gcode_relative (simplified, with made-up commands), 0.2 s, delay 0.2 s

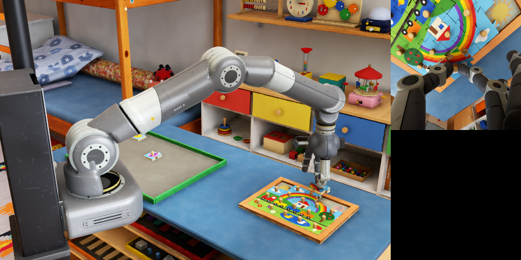R 780 4 83, 0 0 -100, 44 90 0, 6, tips 0 -16 175, 30 96 176, 0 13 178, -30 95 177. Base. Camera -130 -1078 845, 37 84 -39, 91 -40 -2

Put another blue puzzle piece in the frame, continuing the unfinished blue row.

G91 G1 X2.1 Y-3.7 Z-6.2 A-0.1 B-0.1 C0.9 S0.0
